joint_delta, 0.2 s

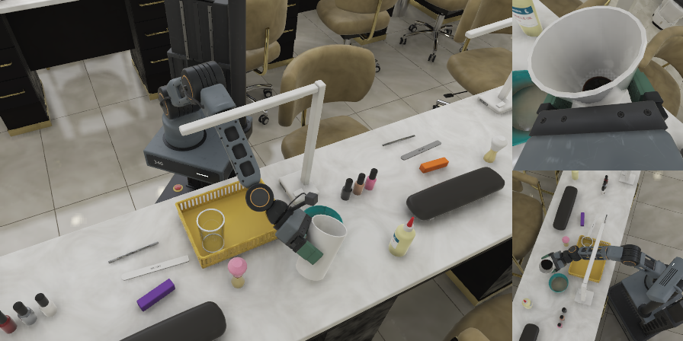R joints -49 41 82 107 27 33, 450 572 111, 21 90 -39, 91 -3 42, 84. Torso joints 365. Camera 1021 594 973, -65 -21 -73, -33 94 2

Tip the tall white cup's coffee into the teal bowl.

R510476538505511402490
